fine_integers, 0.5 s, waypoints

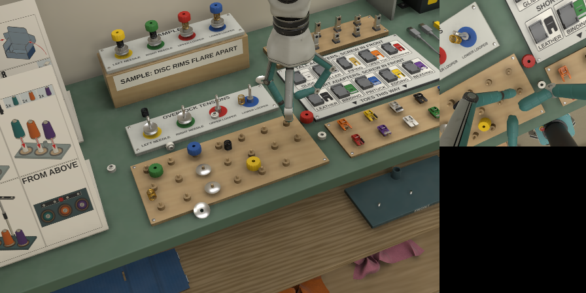R 123 -616 48, 0 0 -100, -63 77 0, 8, tips 0 0 200, 14 8 146, -14 8 146. Base. Camera 368 112 732, -10 -71 -70, -97 22 -9
12305,-61635,4822,10586,-29567,59,824,0,22,19976,1370,786,14580,-1356,761,14628,0,0,0

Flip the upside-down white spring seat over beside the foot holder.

6081,-59124,3652,2298,-31327,54,866,0,10,19979,1355,771,14565,-1361,771,14618,1,9,4
